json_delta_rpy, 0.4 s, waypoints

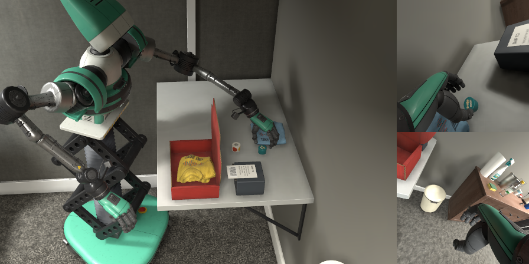R 286 -457 89, 0 0 -100, 100 -10 0, 50, tips 15 14 125, 21 79 125, 4 79 125, -13 80 121, -28 82 109. L 675 153 59, 9 -2 -100, -96 27 -9, 56, tips 15 -11 124, 21 -82 126, 4 -82 125, -13 -83 121, -27 -85 110. Base. Camera 871 -1501 1381, -22 76 -61, 96 28 0

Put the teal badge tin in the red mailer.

{"right": {"position": {"x": -0.2, "y": 0.0, "z": -0.6}, "thumb": {"thumb_x": 0.0, "thumb_y": 0.1, "thumb_z": 0.0}, "index": {"index_x": -0.1, "index_y": -0.7, "index_z": 0.0}, "middle": {"middle_x": 0.2, "middle_y": 0.0, "middle_z": -0.2}, "little": {"little_x": -0.4, "little_y": 0.1, "little_z": 0.2}}, "left": {"position": {"x": -1.7, "y": 5.8, "z": -2.0}, "rotation": {"roll": 0.1, "pitch": 0.2, "yaw": 2.7}, "thumb": {"thumb_x": 0.0, "thumb_y": 0.3, "thumb_z": 0.0}, "index": {"index_x": 0.0, "index_y": -0.2, "index_z": 0.0}, "middle": {"middle_x": 0.0, "middle_y": -0.1, "middle_z": 0.0}, "ring": {"ring_x": -0.1, "ring_y": 0.5, "ring_z": -0.1}}, "base": {"forward": 0.1, "left": 0.1, "turn_left": 0.0}}
